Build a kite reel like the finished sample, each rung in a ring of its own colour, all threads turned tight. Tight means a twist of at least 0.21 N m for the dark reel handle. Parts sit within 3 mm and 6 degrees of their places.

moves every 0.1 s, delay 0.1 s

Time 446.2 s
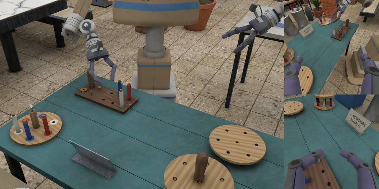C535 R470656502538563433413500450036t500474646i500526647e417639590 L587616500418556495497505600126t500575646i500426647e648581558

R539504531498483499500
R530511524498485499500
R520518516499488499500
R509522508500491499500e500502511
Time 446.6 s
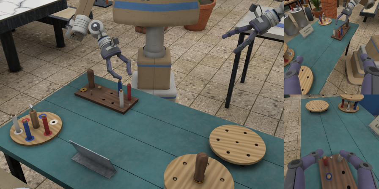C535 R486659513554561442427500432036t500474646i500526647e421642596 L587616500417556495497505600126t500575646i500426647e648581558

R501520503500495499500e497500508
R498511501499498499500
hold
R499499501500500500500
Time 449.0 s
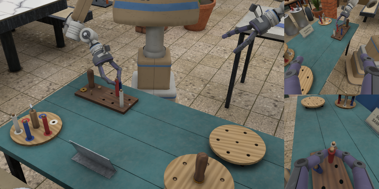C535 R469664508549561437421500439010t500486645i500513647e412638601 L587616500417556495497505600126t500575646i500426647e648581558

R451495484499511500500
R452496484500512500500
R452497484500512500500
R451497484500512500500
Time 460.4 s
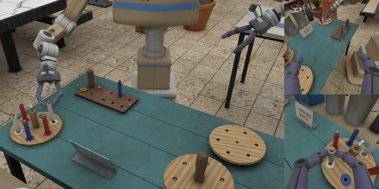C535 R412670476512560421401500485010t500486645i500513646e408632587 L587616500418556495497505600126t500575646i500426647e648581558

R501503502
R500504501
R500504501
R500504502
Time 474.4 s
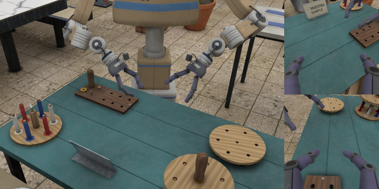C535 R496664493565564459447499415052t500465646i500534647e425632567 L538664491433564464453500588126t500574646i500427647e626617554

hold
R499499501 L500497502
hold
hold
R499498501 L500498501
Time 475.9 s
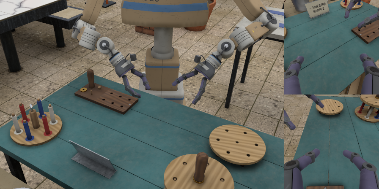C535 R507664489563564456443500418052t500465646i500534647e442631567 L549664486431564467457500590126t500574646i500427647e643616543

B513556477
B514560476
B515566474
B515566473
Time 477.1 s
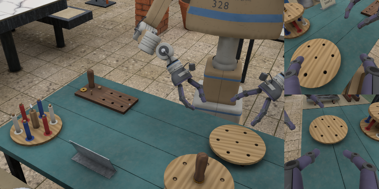C535 R559664467551564443425499433052t500465646i500534647e514631558 L600664454425564484479500598126t500574646i500427647e704616488

B510545482
B509539484
B507532487
B505524490
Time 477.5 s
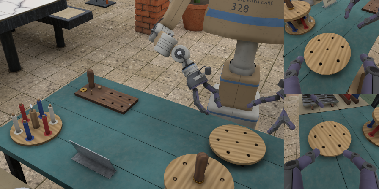C535 R570664460548564440422499437052t500465646i500534647e529631554 L610664445424564488484500599126t500574646i500427647e715616474

B503516493
B502509497
hold
hold
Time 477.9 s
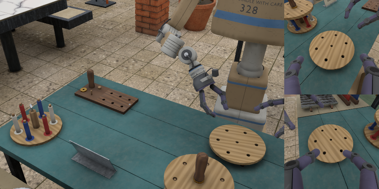C535 R574664458547564439421499439052t500465646i500534647e533631553 L613664442424564489486500599126t500574646i500427647e717616471

hold
hold
hold
R500501501 L500501501e496508503
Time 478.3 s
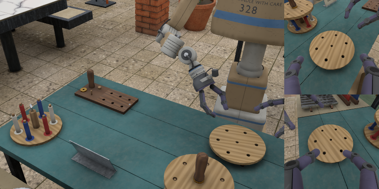C535 R574664458547564439421499439052t500465646i500534647e533631552 L613664442424564489486500599126t500574646i500427647e718616471

R500509501e503511498 L500508501e493524508
R500517502e505520498 L500517502e491536511
R501521501e505524498 L500521502e490539511
R500519501e503523497 L500520501e490536510
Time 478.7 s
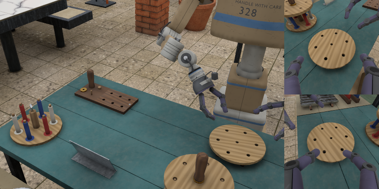C535 R574670458547564439421500439052t500465646i500534647e534639552 L613670443424564489486500599126t500574646i500427647e715629475

R500515501e502519497 L501516501e490531508
R500506501e502510497 L500506501e490520507
Le493508504
hold
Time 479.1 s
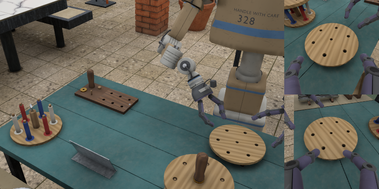C535 R573675458547564439421500439052t500465646i500534647e535644552 L613675442424564489486500599126t500574646i500427647e712639478

hold
hold
R502502500t500491500i500510500 L501503501
R503505500t500479500i500522500 L502506501
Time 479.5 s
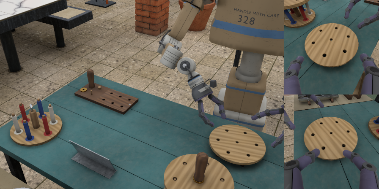C535 R574676458547564439421500439056t500463646i500535647e535644552 L613676442424564489486500599126t500574646i500427647e712639479

R502505501t500469500i500532500 L502506501
R501504501t500471500i500529500 L501504500
R500507501i500520499 L500507500
R500511501t500493500 L500511501
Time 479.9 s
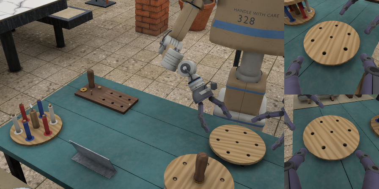C535 R574679458547564439421499439125t500429646i500570647e536645553 L613679442424564489486500599126t500574646i500427647e712640480

R500512502t500497500 L501512501
R500511502 L501511501
R500510501t500499500 L501510502
R500508501t500501500 L500509501
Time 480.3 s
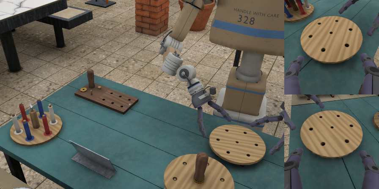C535 R574684458547564439421500439126t500426646i500573646e537647554 L614684442424564489486500599126t500574646i500427647e712642481

R501507501t500501500 L500507501
R502504500 L499504501
R506501495 L493501501
R510499491 L487499501
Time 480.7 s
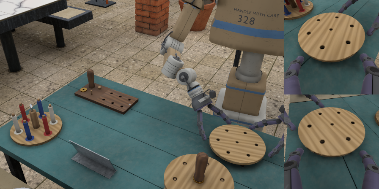C535 R575687457547564439421500439126t500427646i500573646e539647554 L612687442424564489486500599126t500574646i500427647e710642482

R511499492 L486499502
R510499495 L488498503
R510498497500502500500i500498501 L491498504500498500500
R508497498500503500500i500493503 L493498504500497500500i500507503
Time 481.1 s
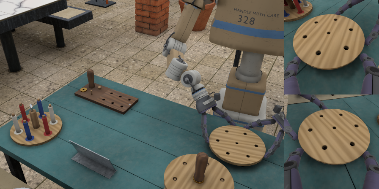C535 R579687454545565439420500440126t500426646i500581643e541647551 L608687442425565487483500599126t500574646i500420643e706643482

R506497499499503500500i500490504 L494498504500497501500i500510504
R506498500499503499500i500488505 L495497503500497501500i500512505
R505497500i500486505 L496496503i500514506
R504493500i500485506 L497493503i500516506
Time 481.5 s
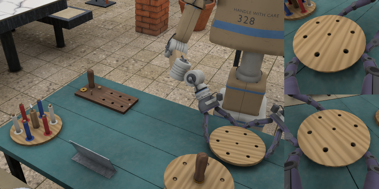C535 R579687453542564436416500445126t500425645i500581643e543649553 L607687442425565483478500598126t500575645i500419643e706644484

R503485500t500502501i500483507 L498485503t500498501i500518507
R504475500t500503501i500482507 L498475503t500497501i500519507
R504464500i500481507 L497464503i500521507
R504456500t500504502i500480507 L497456503t500496502i500522508
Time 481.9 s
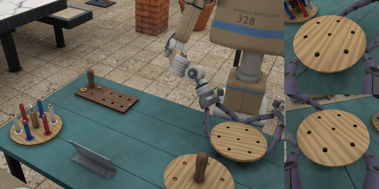C535 R579678453542564436416500445126t500424645i500580644e542647551 L607678442425564483478500597126t500576645i500419643e706642481

R504454500t500505502i500478507 L497455503i500524508
R504454500i500477507e488479477 L497455503t500495502i500525508
R504463500t500506502i500476507e484478480 L497463504t500494502i500526508
R504473500500498500500i500475507e485480485 L496473504i500527508
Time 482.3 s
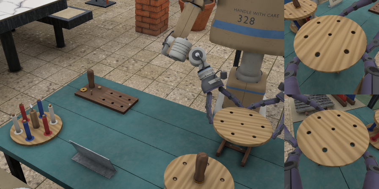C535 R579661453542564436416500445126t500424645i500579644e536640544 L607661442425564483477500597126t500576645i500420644e704636475

R504484501t500507502i500474507e492487490 L496484504t500493502i500529508
Ri500473508 Li500530508
Rt500508503i500472508 Lt500492503i500531509
R505497500t500509503i500471508 Li500532509
Ri500470508 Lt500491503i500533509
Rt500510503i500469508 Li500535509 B502496498
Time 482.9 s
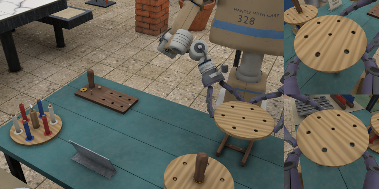C535 R579657453541565436416500445126t500424645i500578644e534637542 L607657442426565483477500597126t500576645i500421644e703634473

Ri500468508 Lt500490503i500536509 B506489493
Rt500510504i500467509 Li500537509 B510481488
Rt500511504i500466508 Li500538509 B514473483
Ri500465508 Lt500489504i500539509 B518466479
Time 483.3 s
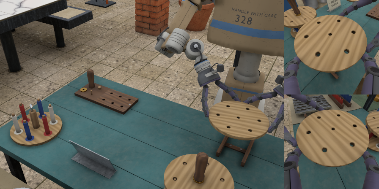C535 R570657454540565435415500448126t500424645i500578645e525637545 L597657442425565485480499598126t500576645i500421644e692634470

Rt500512504i500464508 Li500540509 B522459475
Ri500463508 Lt500488504i500541508 B524454472
Rt500513504i500462508 Li500542508 B526449469
Ri500461508 Lt500487504i500543508 B528443465
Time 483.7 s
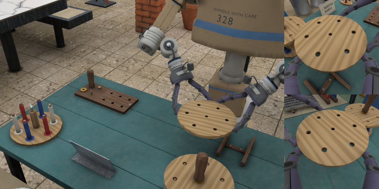C535 R541657458535565432411500454126t500424645i500578645e502637552 L568658444424565491487500599126t500576645i500422645e662634464

Rt500514505i500460508 Li500544508 B530440463
Rt500514505i500459508 Lt500486505i500545508 B531439463
Rt500515505i500458508 Li500546508 B531438463
Ri500457508 Lt500486505 B531439463
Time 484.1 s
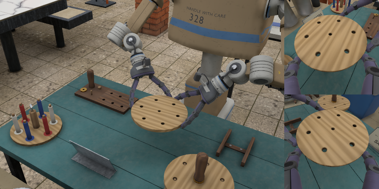C535 R500658467527565429407500464126t500424645i500578645e472637566 L525658451424565499498500600126t500575645i500422645e622634460

Rt500515505i500456508 Lt500485504i500547507 B531438462
Rt500516505i500455508 Li500548507 B529443464
B528445466
Ri500454508 Lt500485504i500548507 B525450470
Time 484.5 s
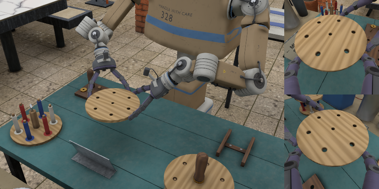C535 R462658482519565426403500475126t500425646i500577645e445637582 L485658462424565507509500600126t500575645i500423645e583634460

Rt500517505i500453508 L500497505t500484505i500549507 B523454472
Ri500452508 B520461476
Ri500451508 B517467480
Ri500450507 Li500549507 B513475485
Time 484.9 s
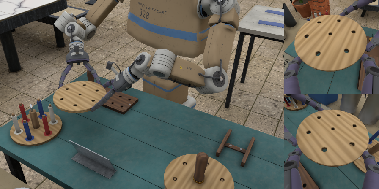C535 R435657494513565425401500483126t500425646i500577645e428637594 L457657473425565513517500598126t500575646i500423645e556634463

Rt500518505 B509483489
Lt500484505 B505491494
hold
hold
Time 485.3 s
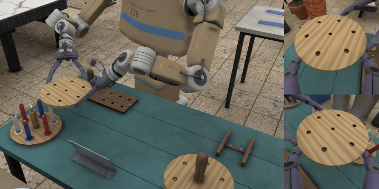C535 R426657499510565425401500486126t500425646i500577645e423637598 L447657477425565515520500598126t500574646i500424645e548634464

hold
hold
hold
R492498492 L484498502500502501500t500484504
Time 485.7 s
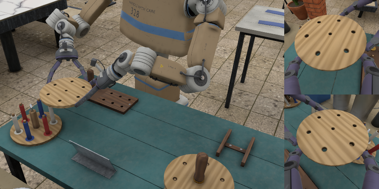C535 R426657499510565425401500486126t500425646i500577645e423637598 L448657477425565515520500598126t500574646i500424645e548634464

R478498486499497500500 L470498496500501501500
R465497481499496499500 L458497492500500500500
R458497479499495499500t500517504 L451497490500500500500
R456497478499495500500 L449497489499500501500
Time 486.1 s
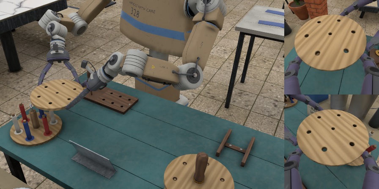C535 R413658494513565425401501484126t500426646i500577645e418629593 L435658472426565514518499598126t500573646i500424645e536629466

R458498478499495500500 L451497490499499501500
R469501482 L462500493
R483504488 L475504498
R495502493499498501500 L487502503
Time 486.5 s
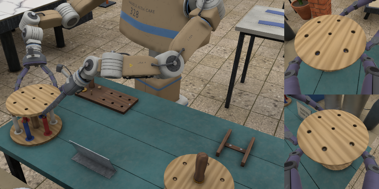C535 R395659487516565425402501480126t500427646i500576645e414614583 L417659466426566512515499599126t500573646i500424645e523619469

L495498506
R508496497t500516505 L498497507
hold
L498497507500502501500
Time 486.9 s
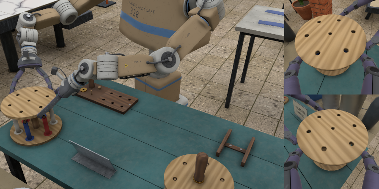C535 R393660486515565425402500480126t500426646i500575646e414613582 L416660465425566511515500599126t500573646i500425646e522619470

R509497498499497500500 L499497508500501501500t500486504
R510498498 L500498509500501502500
R510499498 L500500508
R510501498 L499502508
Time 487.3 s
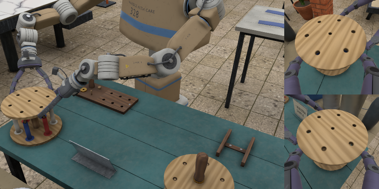C535 R393661486516565426402500479126t500426646i500575646e414613582 L416661465425565510513500599126t500573646i500425646e523621470

R509502498 L498502507
R509503497 L498503507
R509503497 L498503507t500486504
R509502498t500517505 L498503508t500487504
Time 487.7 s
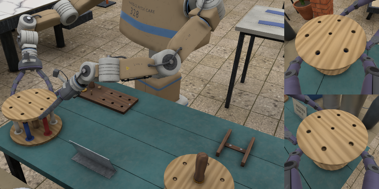C535 R393663486516565426402500480126t500426646i500575646e415613582 L416663465425565510513501599126t500573646i500425646e523622471

R509502498 L498502508
R509502498 L498502508
R509502498 L498503508
R510502497 L498503507
